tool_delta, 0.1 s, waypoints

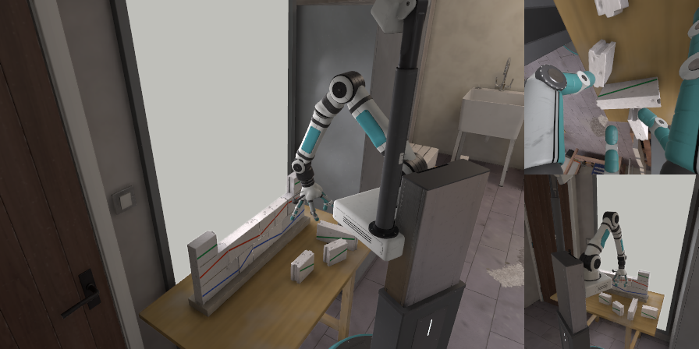R 230 899 1395, 31 95 -9, 27 0 96, 74, tips 0 -45 146, 113 -36 129, 27 37 147, -27 36 147, -113 -37 129. Base. Camera 1141, -1 45 89, 100 3 0

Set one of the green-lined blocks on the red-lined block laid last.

R457491574478500438501t500499500i500500500m500500500r500500499l500500500 B501500500
